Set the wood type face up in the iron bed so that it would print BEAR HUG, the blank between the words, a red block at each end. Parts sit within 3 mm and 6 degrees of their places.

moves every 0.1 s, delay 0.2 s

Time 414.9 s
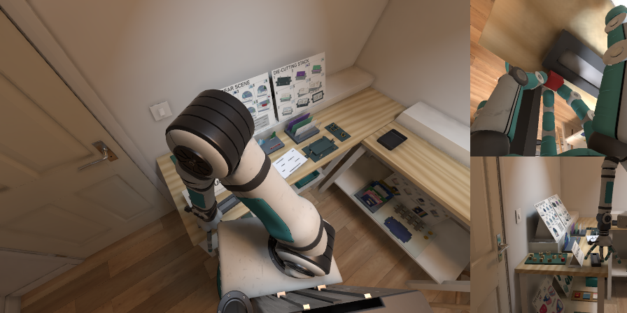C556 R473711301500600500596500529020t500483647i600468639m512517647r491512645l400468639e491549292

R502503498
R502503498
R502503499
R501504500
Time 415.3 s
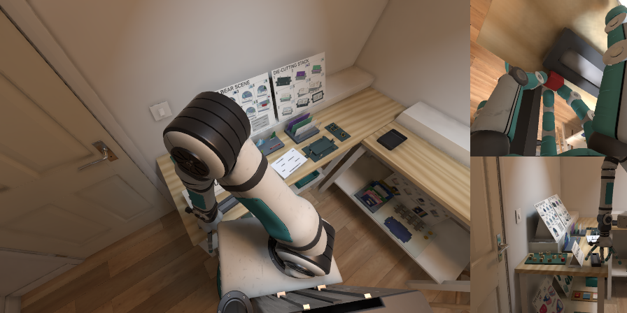C556 R474713300500600500596500529020t500483647i600468639m512517647r491512645l400468639e490550292

R501504500
R501503500
R500503500
R500503501
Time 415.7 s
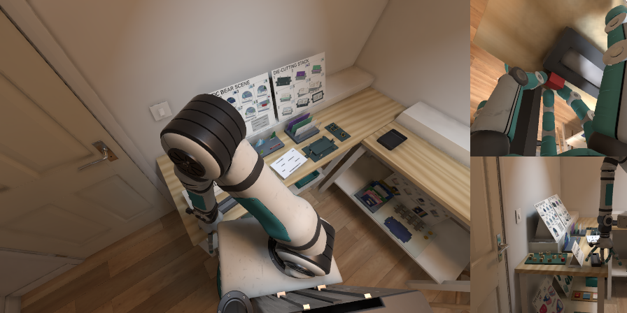C556 R474714300500600500596500529020t500483647i600468639m512517647r491512645l400468639e488551293

R500502501
R501499500
R502495498
R503489497
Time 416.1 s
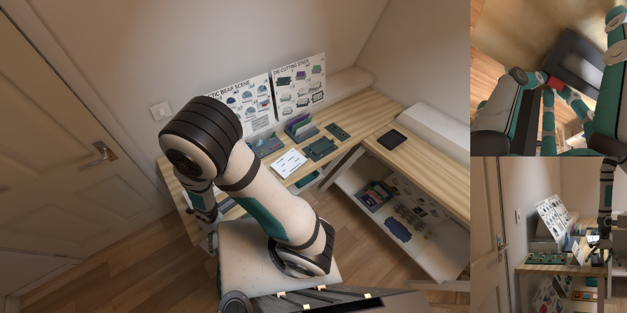C556 R474716300500600500596500529020t500483647i600468639m511517647r491512645l400468639e487552294

R503485497
R502483498
R501484499
R501490500
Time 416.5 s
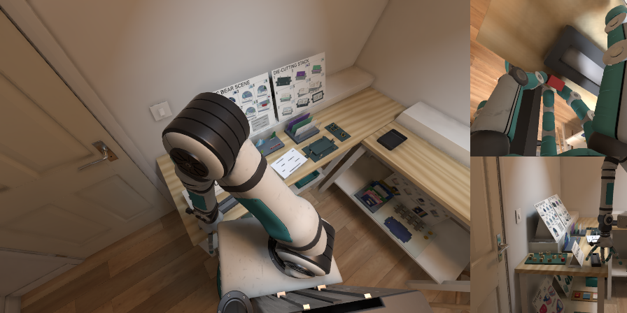C556 R474712299500600500596500529020t500483647i600468639m511517647r491512645l400468639e490549292

hold
hold
hold
R501499500
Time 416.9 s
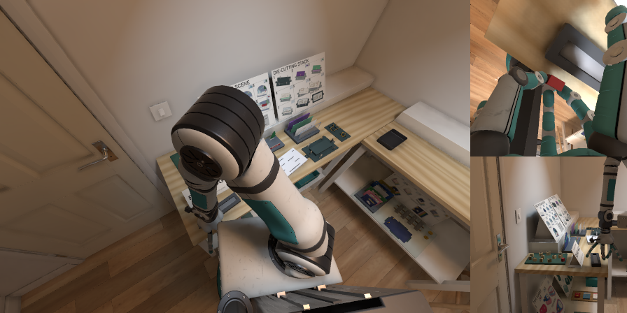C556 R474708299500600500596500529020t500483647i600468639m511517647r491512645l400468639e494546290

R500498502500498500500
R496494510500489500500
R495490520500479500500
R504488529500471500500
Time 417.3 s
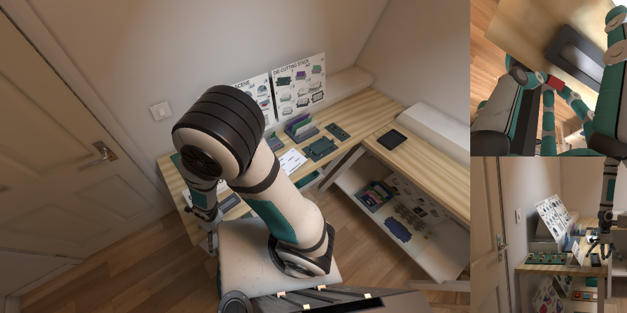C556 R474707300500600500595500532020t500483647i600468639m511517647r491512645l400468639e494545290

R517489533500467500500
R529492537500466500500
R536496541500467500500
R541501543500469500500
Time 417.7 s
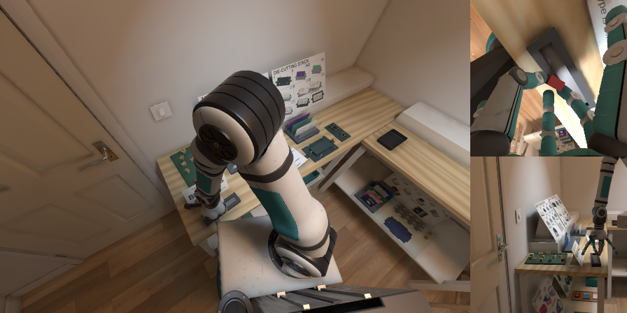C556 R477703313500600500572500569020t500483647i600468639m511517647r491512645l400468639e501543295

R544504543500470500500
R546507542501471500500
R546509541501474499500
R541511534501478499500
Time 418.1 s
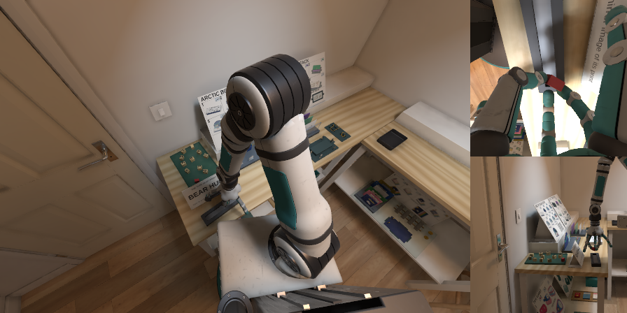C556 R495704331499600499535501594020t500483647i600468639m511517647r491512645l400468639e511543306

R533513526501483499500
R520514516501489499500
R508515506
R502510500
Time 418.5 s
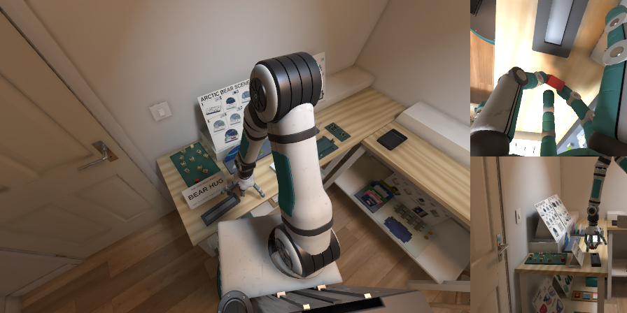C556 R510709344500600500506500600020t500483647i600468639m511517647r491512645l400468639e520547318

hold
R501500499
hold
hold
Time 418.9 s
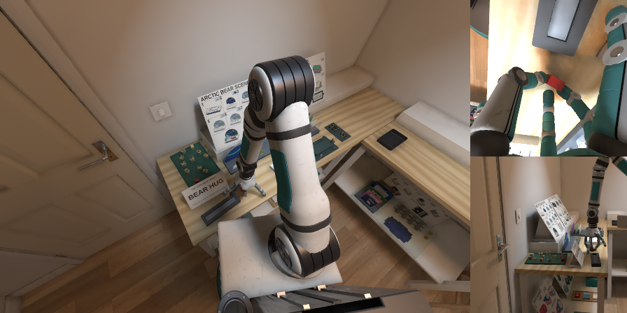C556 R511712345501600500504500600020t500483647i600468639m511517647r491512645l400468639e520551322

R501503499
R501507499
R501508499500500501500
R501506500
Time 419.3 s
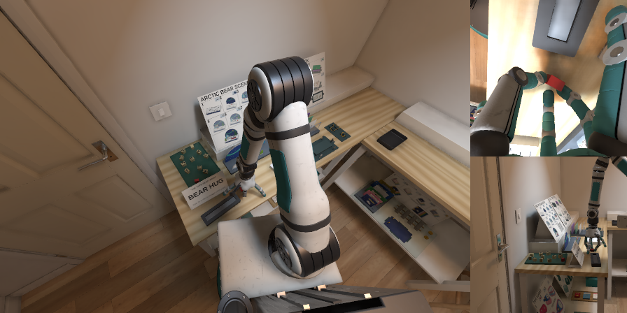C556 R511714345501600500504500600020t500483647i600468639m511517647r491512645l400468639e519552323

R502504500
R503502500
R504501500
R504500500
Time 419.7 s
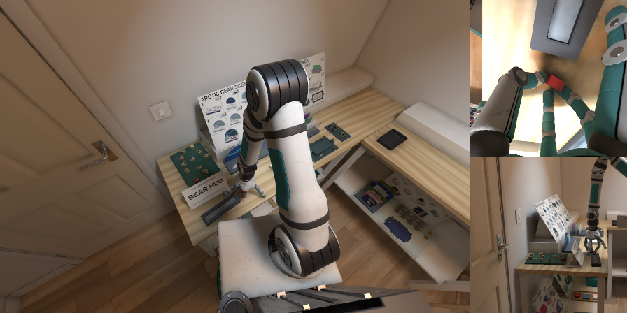C556 R511716345500600500504500600020t500483647i600468639m511517647r491512645l400468639e519554325

R504500500
R503501500
hold
R502500499
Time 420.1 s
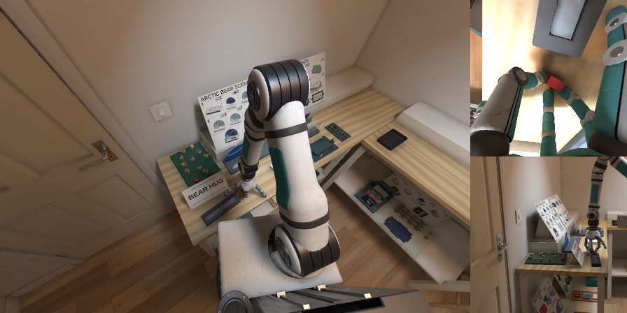C556 R512717345500600500504500600020t500483647i600468639m512517647r491512645l400468639e520554326

hold
hold
R502500500
hold
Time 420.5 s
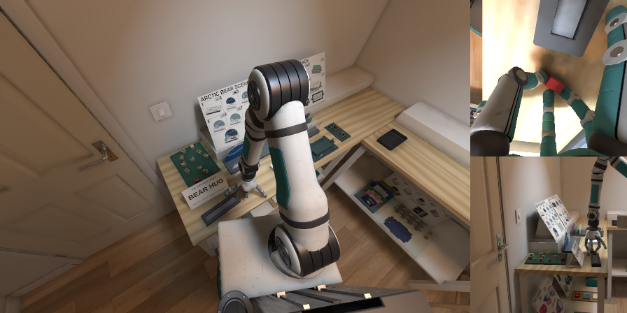C556 R513717345500600500504500600020t500483647i600468639m512517647r491512645l400468639e520555326

R503500500
R503500500
hold
hold
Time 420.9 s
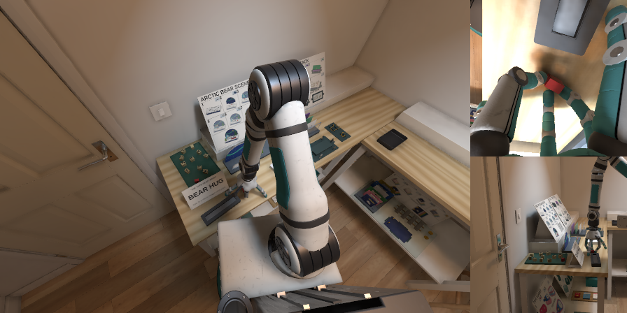C556 R513717346500600500504500600020t500483647i600468639m512517647r491512645l400468639e520555327

Rt500502499m498495498
Rt500501500m499498499
Rt500499500m500501500
Rm501501500r499501500
Rm501501500
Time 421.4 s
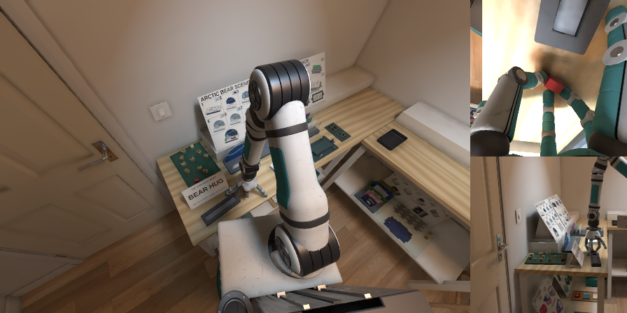C556 R513717346500600500504500600020t500482647i600468639m512517647r491512645l400468639e520555327

Rt500499500m501501500r499502500
Rt500497500m503503500r498503500
Rt500491500i504499497m505506500r495506501l496499497
Rt500488499i508497494m507508500r494508501l492497494
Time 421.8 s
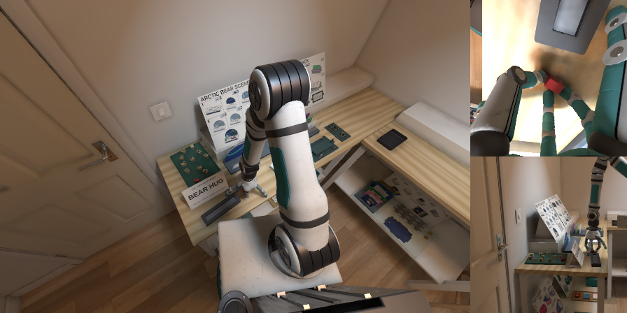C556 R513717346500600500504500600023t500481647i600468639m513518647r490514645l400468639e520555327

Rt500488499i509497493m504505500r495507501l491497494
Rt500495500i509497493r497505501l493498495
Rt500501501l494498495
Ri504499497
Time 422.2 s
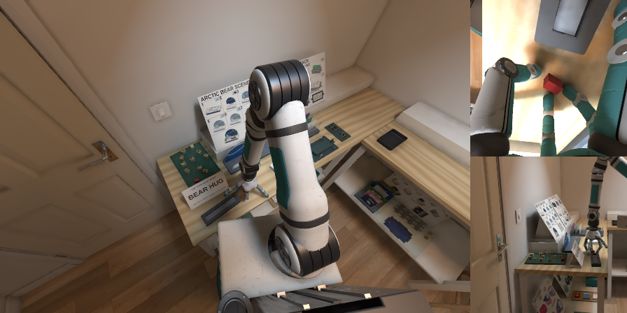C556 R513717346500600500504500600043t500469646i607465634m518525647r485521646l392465633e520555327

Ri502499498
Rl496499496
R501494499t500501499m499499500
R501486499m499498500
